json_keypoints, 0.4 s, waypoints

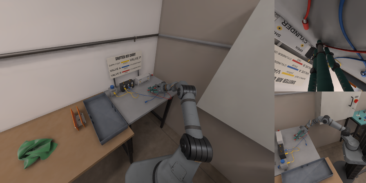R 786 -119 23, 64 54 -55, -42 -34 -84, 28. Head -10 40. Camera 23 154 657, 76 -13 -64, -17 -99 0
{"arm": {"points": [708.6, -183.0, 88.8, 796.0, -110.3, 43.4, 775.6, -126.9, 3.2]}, "head": [-0.171, 0.691]}

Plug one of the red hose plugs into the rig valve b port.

{"arm": {"points": [710.6, -189.8, 81.9, 789.1, -115.7, 28.7, 781.6, -122.7, 11.5]}, "head": [-0.174, 0.692]}
